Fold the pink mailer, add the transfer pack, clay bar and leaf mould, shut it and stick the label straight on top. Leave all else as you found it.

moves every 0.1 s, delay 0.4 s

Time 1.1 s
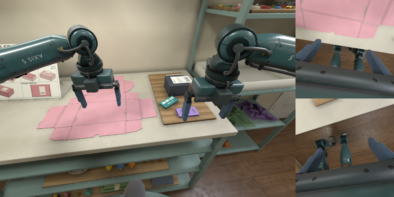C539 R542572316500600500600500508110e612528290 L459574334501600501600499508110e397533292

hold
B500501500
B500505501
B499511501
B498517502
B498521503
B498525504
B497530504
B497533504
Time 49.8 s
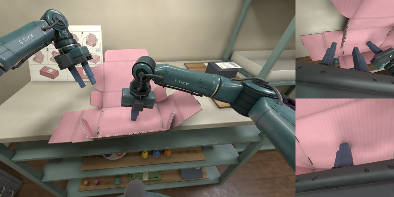C539 R485593334478598501597522513000e568551314 L443564355530593479595468493040e403534297

hold
hold
L500502502
hold
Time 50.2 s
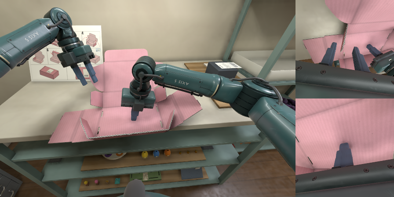C539 R485593334478598501597522513000e568551314 L443564357528594481595470492040e406533298

hold
L500501502
hold
L502509498497501500500
L505523492493503501500
L507535488491504501496
L508538487490505501500
L507530490492501503488
L507515495496496508500
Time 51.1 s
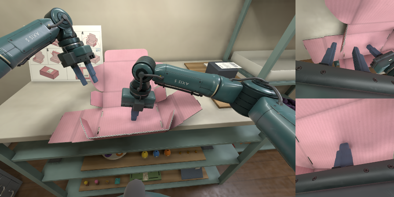C539 R485593334478598501597522513000e568551314 L443565357528594480595470492040e407533298

L506503500499491512485
L507499501500489513500e507487504
L507500501500489513485e506485501
L506500501501489512500e506484502
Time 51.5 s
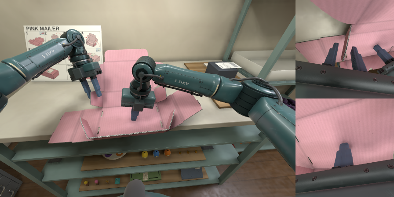C539 R485593334478598501597522513000e569551314 L447579351524591467596472491027e408540300

R504500501499501500500 L504500501501491509500e504488501
R509479498498502501500
R515458495498503501500
R516446494498503502500
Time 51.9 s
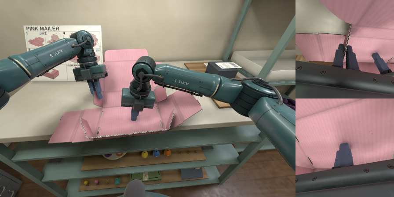C539 R485593334478598501597522513000e568551314 L449579351512594469599489505003e411536301

R519451494496504504510
R525459495493507506508
R534468496490510507515
R541477497487512509500
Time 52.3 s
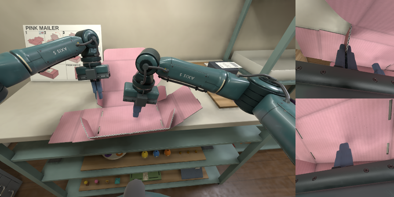C539 R488584333477597499597523510000e572547314 L451579350506595470599497513002e412533300

R546483498485514511517
R549486498484516512500
R550487498484516513512
R550488499484516513500
